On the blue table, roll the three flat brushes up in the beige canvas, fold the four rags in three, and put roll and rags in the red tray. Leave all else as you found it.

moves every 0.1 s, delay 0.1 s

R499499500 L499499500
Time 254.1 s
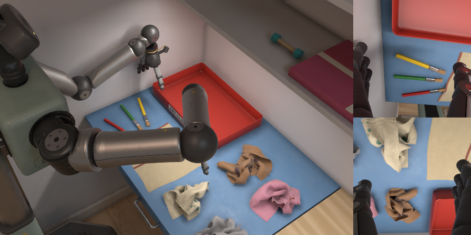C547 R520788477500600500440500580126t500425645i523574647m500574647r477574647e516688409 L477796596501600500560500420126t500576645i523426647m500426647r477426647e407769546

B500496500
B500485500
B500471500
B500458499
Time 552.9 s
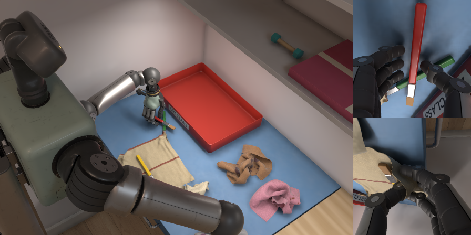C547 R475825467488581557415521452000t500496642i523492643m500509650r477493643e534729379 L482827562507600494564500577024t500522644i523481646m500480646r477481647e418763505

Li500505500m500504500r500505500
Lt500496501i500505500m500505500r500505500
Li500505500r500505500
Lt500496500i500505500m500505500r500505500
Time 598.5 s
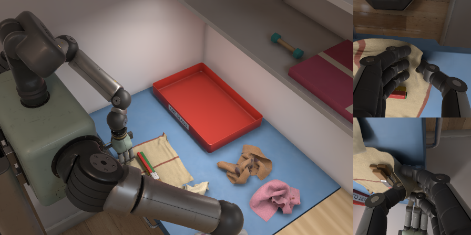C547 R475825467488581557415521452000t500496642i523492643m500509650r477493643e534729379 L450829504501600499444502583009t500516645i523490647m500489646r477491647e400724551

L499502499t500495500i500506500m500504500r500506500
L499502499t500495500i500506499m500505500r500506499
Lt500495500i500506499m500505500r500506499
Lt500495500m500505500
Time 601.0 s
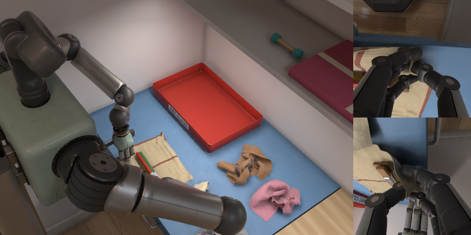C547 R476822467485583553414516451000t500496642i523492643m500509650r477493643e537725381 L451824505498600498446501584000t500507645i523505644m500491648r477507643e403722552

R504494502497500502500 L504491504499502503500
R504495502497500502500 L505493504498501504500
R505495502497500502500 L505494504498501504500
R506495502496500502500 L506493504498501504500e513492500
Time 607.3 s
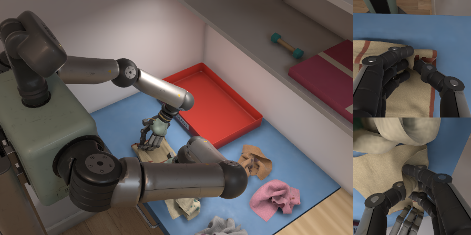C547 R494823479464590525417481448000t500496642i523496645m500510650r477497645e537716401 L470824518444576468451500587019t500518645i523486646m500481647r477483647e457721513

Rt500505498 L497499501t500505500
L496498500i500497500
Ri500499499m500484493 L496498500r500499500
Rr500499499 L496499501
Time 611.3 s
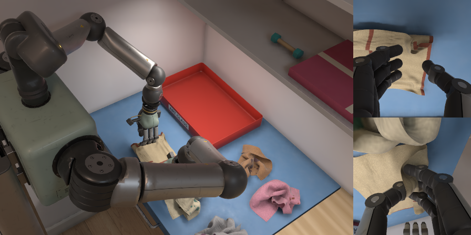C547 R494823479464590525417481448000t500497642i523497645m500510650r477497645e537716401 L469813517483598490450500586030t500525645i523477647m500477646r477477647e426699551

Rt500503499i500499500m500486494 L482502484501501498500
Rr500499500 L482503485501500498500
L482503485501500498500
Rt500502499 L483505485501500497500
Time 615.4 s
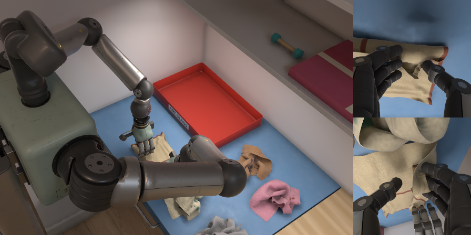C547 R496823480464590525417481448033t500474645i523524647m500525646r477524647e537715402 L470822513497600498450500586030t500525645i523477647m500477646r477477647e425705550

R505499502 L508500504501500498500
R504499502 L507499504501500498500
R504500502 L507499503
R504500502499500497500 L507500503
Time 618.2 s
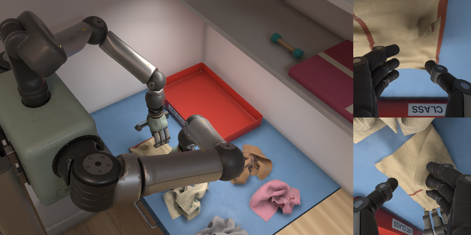C547 R509816488490598520401493486044t500468645i523530647m500530647r477530647e536710411 L484818524501600500450500587039t500529645i523472647m500472647r477472647e429702549

R501496500498516500500 L502495503
R502496500497516500500 L502495503
R502496500497517499500 L502495503501500499500
R502497500497517499500 L502496503
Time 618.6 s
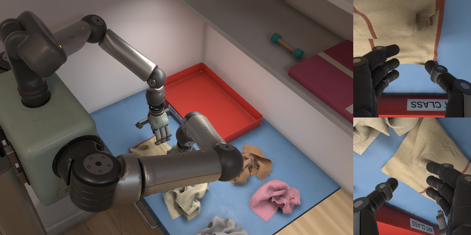C547 R510815488495598518401493512044t500468645i523530647m500530647r477530647e535712412 L486816526501600501450500587039t500529645i523472647m500472647r477472647e429701549

R501496500498516500500 L501496503
R501497500498516500500 L501496503
R502497499497517500500 L501497502500500499500
R502497499497517500500 L501497502
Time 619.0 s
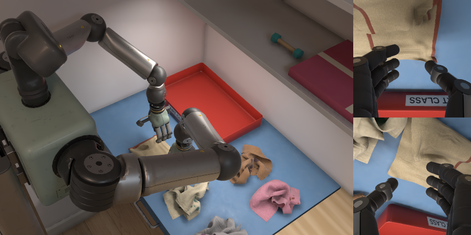C547 R511814488499599515407494536044t500468645i523530647m500530647r477530647e534713413 L486815528502600501450500587039t500529645i523472647m500472647r477472647e428700550

R502497500498517500500e496500509 L501497502
R502498500498516500500 L501497502501500499500
R502498499497516500500 L500498502
R501498498497517500500 L500498502
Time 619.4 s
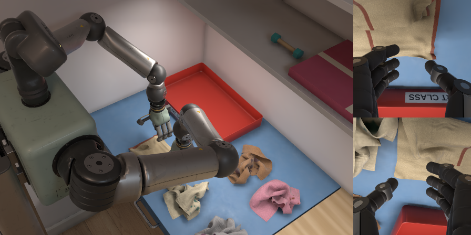C547 R512813488503599511419496559044t500468645i523530647m500530647r477530647e532713416 L487815529503600502450500587039t500529645i523472647m500472647r477472647e428699550

R502498499498517499500
R501499499498516499500 L500498500
R501499498497517500500 L500498500
R502499498497516500500 L500498501501500499500
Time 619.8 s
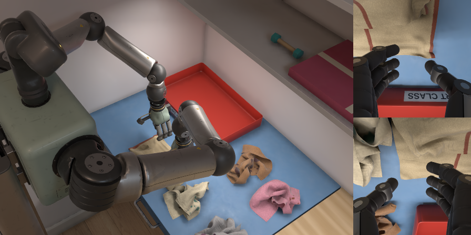C547 R513813488506600506437499578044t500468645i523530647m500530647r477530647e530715418 L487814530503600502450500587039t500529645i523472647m500472647r477472647e428699550

R501499499498513500500
R500499499499509500500
R500499498500505500500
hold
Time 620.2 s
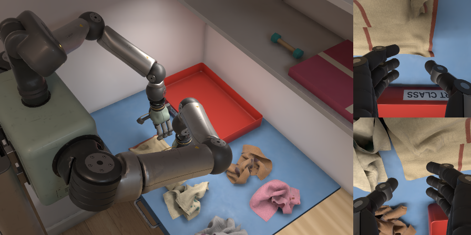C547 R513813488506600503449500586044t500468645i523530647m500530647r477530647e529716420 L487814530504600502450500587039t500529645i523472647m500472647r477472647e427699550

R500499499
hold
R500499500
R501502502499499500500 L499502500
R502506506499498501500 L498505501499499500500
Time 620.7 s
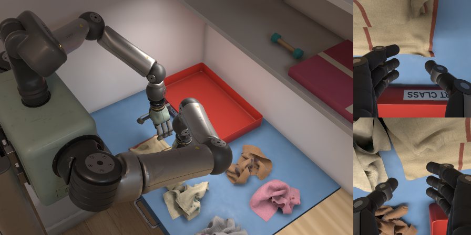C547 R514813488506600503449500586044t500468645i523530647m500530647r477530647e529716421 L487814530504600502450500587039t500529645i523472647m500472647r477472647e427699550

R503510510500497502500 L497508503499497501500
R504512512500496502500 L498510504499497501500
R504513511499495503500 L498511503498497501500
R504512509499495503500 L498510502498497501500
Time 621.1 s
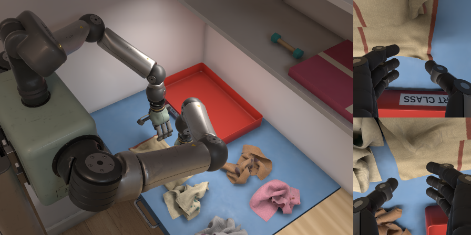C547 R515818493503600502445500583044t500468645i523530647m500530647r477530647e525718426 L487818532503600501447501585039t500529645i523472647m500472647r477472647e427702550

R503511506500496502500 L498510501499497501500
R501510503500497502500 L499509500499497501500
R500510500 L500509499e507505495
R500509499500499500500 L500508499
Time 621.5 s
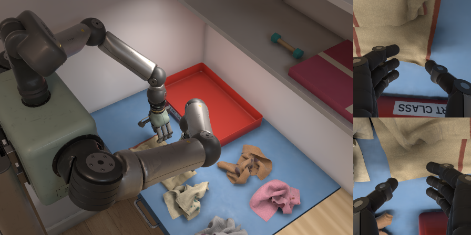C547 R516823496499600501440499580044t500468645i523530647m500530647r477530647e521720429 L486823532501600498443502582039t500529645i523472647m500472647r477472647e428705548

R500508498 L500508499
R499507498 L499508499
R499506499 L499505499
R500503499 L499503499
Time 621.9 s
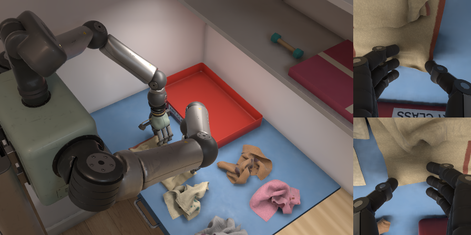C547 R516827496499600501440499580044t500468645i523530647m500530647r477530647e520721430 L486827532501600498443502582039t500529645i523472647m500472647r477472647e429707547

R500501499
hold
hold
hold
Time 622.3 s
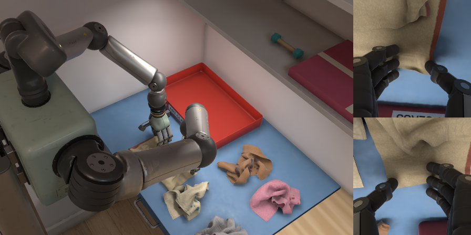C547 R517828496499600501440499580044t500468645i523530647m500530647r477530647e520722430 L486828532501600498443502582039t500529645i523472647m500472647r477472647e429707547

hold
R499501498 L500501499
R499502498 L500503499
R499503499 L499503499
R500503499 L499502499
L499503499
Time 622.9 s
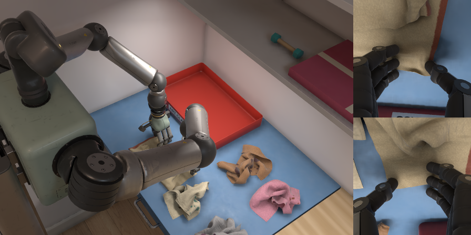C547 R517828496500600501440499580044t500468645i523530647m500530647r477530647e519722430 L486829532501600498443502582039t500529645i523472647m500472647r477472647e429708547

hold
hold
Lt500501501
hold
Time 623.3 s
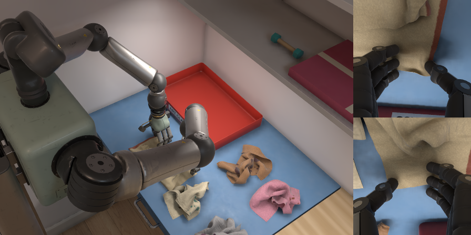C547 R517828496500600501440499580044t500469645i523530647m500530647r477530647e519722430 L486829532501600499443502582039t500529645i523472647m500472647r477472647e430708547

Lt500502501
Rm500499500
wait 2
R499502499t500503500i500496500m500496500r500496500 L500503498t500497500i500503500m500503500r500504500
Rt500505500i500495500m500495500r500495500 Lt500496500i500505500m500505500r500506500
R498502500i500495500m500495500r500495500 L500502498
R498503500t500504500i500495500m500495500r500495500 L500502497t500496500i500505500m500505500r500506500
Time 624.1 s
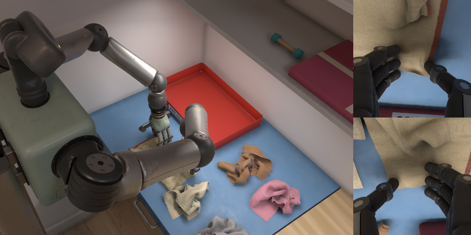C547 R517828496500600501440499580037t500471645i523526647m500526647r477525647e519722431 L486829532501600499443501582034t500527645i523475647m500476647r477476647e430708547

R498503500t500504500i500495500m500495500r500495500 L500502497t500496500i500505500m500505500r500506500
R498502500t500504500i500495500m500495500r500495500 L500502497t500496500i500505500m500505500r500506500
Rt500504500i500495500m500495500r500495500 L500502497t500496500i500505500m500505500r500506500
R498503499t500504501i500494500m500495500r500495500 L500502498t500496501i500505500m500505500r500506500
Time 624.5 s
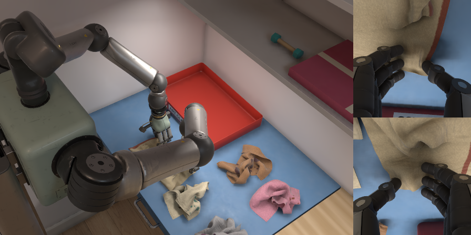C547 R516828497500600501440499580029t500475644i523521647m500522647r477520647e518722431 L487829531501600499443502582025t500523644i523479647m500481647r477483647e430708546

R498503499t500504501i500494500m500495500r500495500 L500503498t500496501i500505500m500505500r500506500
R498503499t500504501i500494500m500495500r500495500 L500503498t500496501i500506500m500505500r500506500
R498503499t500505500i500494500m500495500r500495500 L500502498t500495500i500506500m500505500r500506500
R498503499t500505500i500493499m500495500r500495500 L500503498t500495500i500506500m500505500r500506500
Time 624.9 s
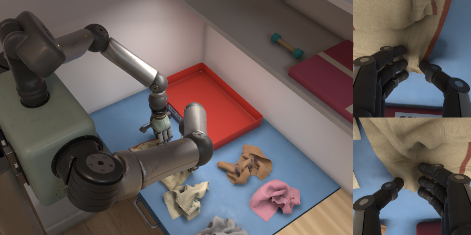C547 R516828498500600501440499580019t500479645i523517647m500516647r477514647e518722432 L487829531501600498443502582014t500519645i523483647m500487647r477490647e431709546

R498503499t500505500i500493499m500495500r500495500 Lt500495500i500507499m500505500r500506499
R498503499t500505500i500493499m500495500r500495500 L499502499t500495500i500507499m500505500r500506499
Rm500495500r500494500 L499502499i500502500m500505500r500506500
R498502499t500504501i500495500m500494500r500494500 L500502498t500496500m500506500
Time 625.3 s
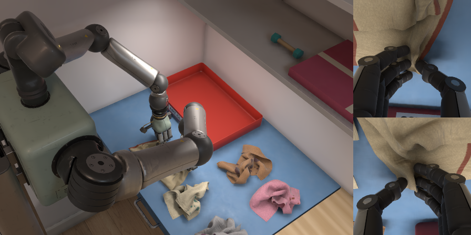C547 R515828498500600501440499580008t500485644i523510646m500511647r477508647e517722432 L488829530501600498443502582004t500513645i523489647m500492647r477497647e431709546

R498503499t500504501i500495501m500494500r500494500 L500503498t500496501i500498500m500506500r500503500
R499503499t500504500i500495500m500494499r500494499 Lt500496501m500506500
R499503499t500505500i500494499m500493499 L499503499t500495501m500501500
R499503499t500505500i500494499r500497500 L499503498t500497498i500503499m500503498r500502499
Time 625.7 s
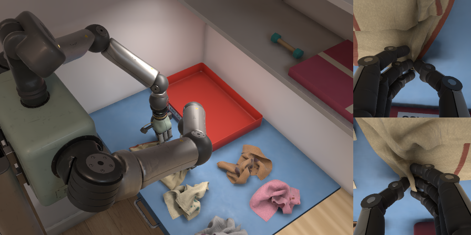C547 R515828499499600501440499580000t500489645i523504647m500507647r477501646e517722432 L488828530502600498443502582000t500511646i523487647m500495648r477500647e431709546

Rm500499499 Lt500494497i500506499m500506498r500503499
R499503498t500503499i500499500m500497499r500499500 Lt500492496i500507498m500508497r500504498
Rt500506497i500498499m500494498r500497498 L499502499i500505499
Rt500508496i500497498m500492497r500496498
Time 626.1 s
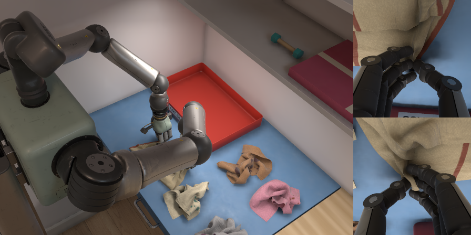C547 R515828499500600501440499580000t500491645i523501646m500508647r477499646e517722432 L488829530502600498443502582000t500510645i523493645m500495647r477503645e431709546

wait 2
Ri500499500m500492498
Rt500511495i500498499m500490497r500498499 Lt500488495i500502499m500509496r500502499
Rt500514493i500496498m500489496r500496498 Lt500485493i500504498m500511495r500504498
Rm500488496
hold
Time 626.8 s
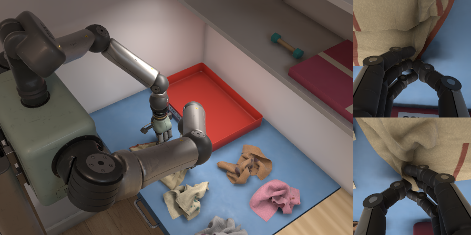C547 R515828499500600501440499580000t500491645i523496644m500508647r477494644e517722432 L488829530502600498443502582000t500509645i523496644m500494647r477506644e431709546

Rt500514493
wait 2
R499501498 L499500499
R498499498 L499498499
R498496498t500514493 L499495499
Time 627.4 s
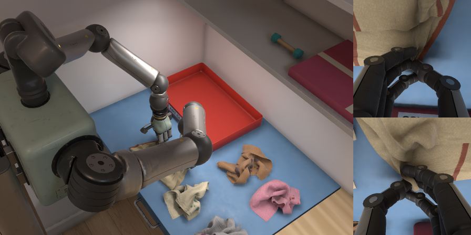C547 R515828499499600501440499580000t500492644i523495643m500508648r477493643e517722432 L488828530502600498443502582000t500504643i523498644m500494648r477507643e431709546

R498493498 L498492498m500512495
R498490498 L498491498
R498490498 L499491498
R499492498 L500492498
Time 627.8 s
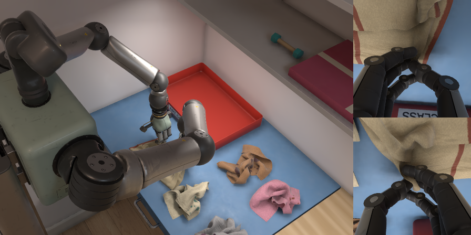C547 R514825499499600501440499580000t500493644i523495643m500509648r477493643e519721431 L488825530502600498443502582000t500503642i523498643m500492648r477507643e430707547

R499495499 L500494498
R500497499 Lm500512494r500496500
hold
hold
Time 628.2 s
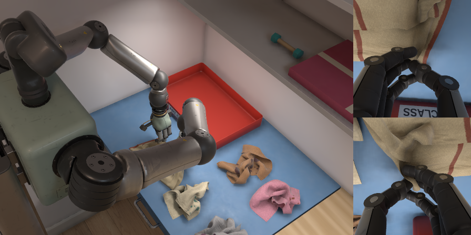C547 R514823499499600501440499580000t500493644i523495643m500509648r477493643e519720431 L488824529501600498443502582000t500503642i523498643m500492648r477505643e430706547

Lt500494497i500499501m500511495r500497501
Lt500499499i500497502m500508497r500496502
L499499499t500507500i500491502m500500498r500489503
L499498499t500521502i500479502m500486499r500476503
L498497500t500528502i500475501m500481499r500472502
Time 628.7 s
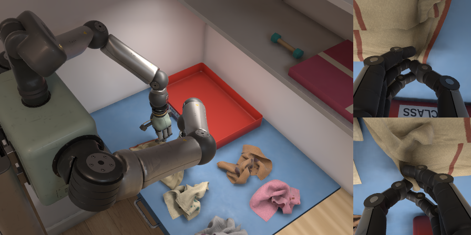C547 R514823499499600501440499580000t500493644i523495643m500509648r477493643e519720431 L488824529501600498443502582000t500507642i523492645m500491647r477497645e430706547

L498496500t500526502i500478501m500477500r500479501
L497496500r500484500
L497495499
L498496499
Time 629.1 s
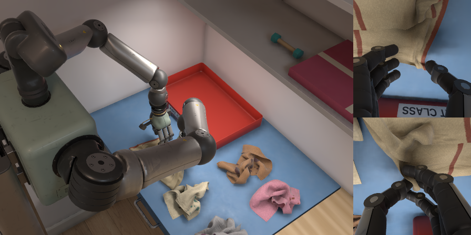C547 R514823499499600501440499580000t500493644i523495643m500509648r477493643e519720431 L487823530501600498443502582047t500533645i523468647m500468647r477470647e429705548

L498496500t500501500m500499499
hold
L499497499
hold
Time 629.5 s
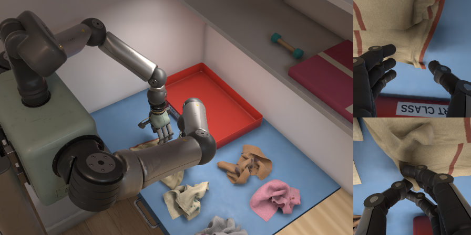C547 R514823499499600501440499580000t500493644i523495643m500509648r477493643e519720431 L486821530501600498443502582051t500535645i523467647m500467646r477467647e428704549

hold
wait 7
R499500499 L500501496
R498501500 L501503493
R497503500 L501505491
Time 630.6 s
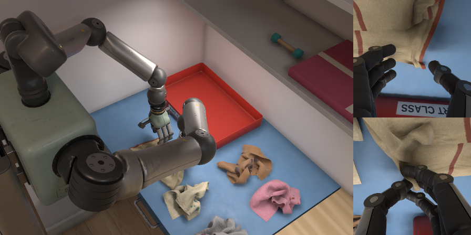C547 R514824499499600501440499580000t500493644i523495643m500509648r477493643e519720431 L486822529501600498443502582051t500535645i523467647m500467646r477467647e429705548

R498503500 L502506490500499500500
R498503500 L501506492
R498503501 L501506495
R498503501 L500507497
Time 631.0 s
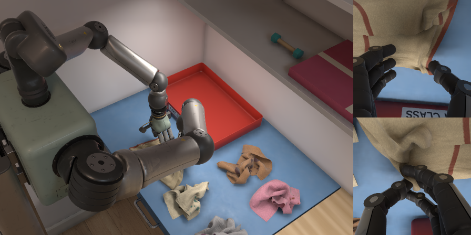C547 R513825499499600501440499580000t500493644i523495643m500509648r477493643e517721433 L487825526501600498442502582051t500535645i523467647m500467646r477467647e430707547

R498502501 L499507499
R498501500 L499505499
L499503499
R499500498
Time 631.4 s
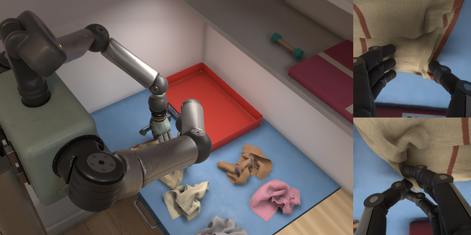C547 R512827500499600501440499580000t500493644i523495643m500509648r477493643e516722433 L487828526501600498442502582051t500535645i523467647m500467646r477467647e431709546

hold
hold
R500499499 L500499499
hold
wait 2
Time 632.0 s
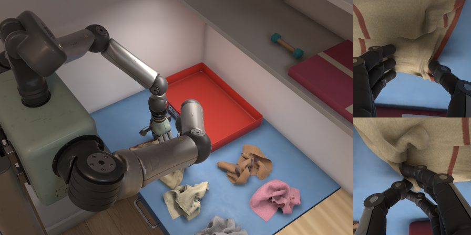C547 R512827500499600501440499580000t500493644i523495643m500509648r477493643e516722433 L487828526501600498442502582051t500535645i523467647m500467646r477467647e431709546

hold
L499501499
L499502499
L500503499
L500503499
L499503498
